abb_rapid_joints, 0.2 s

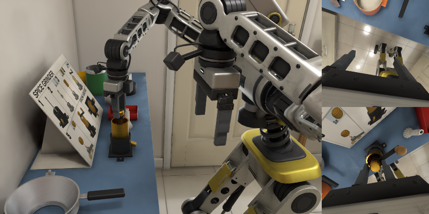R joints 124 27 -125 99 -62 70 85, 446 -124 157, 0 0 -100, -47 -88 0, 37. L joints 134 68 -91 122 -53 113 -119, 282 272 319, 0 0 -100, 0 -100 0, 110. Torso joints 341. Base. Camera 466 743 589, -16 -89 -43, -99 17 2
T_ROB_R: MoveAbsJ [123.6,27.3,-125.3,98.9,-61.8,69.8,85.2], vmax, fine, tool0;
T_ROB_R: g_MoveTo 36.8;
T_ROB_L: MoveAbsJ [133.8,68.5,-91.5,121.9,-53.5,113.3,-118.8], vmax, fine, tool0;
T_ROB_L: g_MoveTo 110.0;
Set_torso [341.2];
Set_base [0.0,0.0,0.0];

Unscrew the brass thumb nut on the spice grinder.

T_ROB_R: MoveAbsJ [124.5,26.6,-126.9,98.9,-60.7,68.5,113.1], vmax, fine, tool0;
T_ROB_L: MoveAbsJ [133.7,68.6,-91.6,122.1,-53.6,113.1,-118.9], vmax, fine, tool0;
Set_torso [342.8];
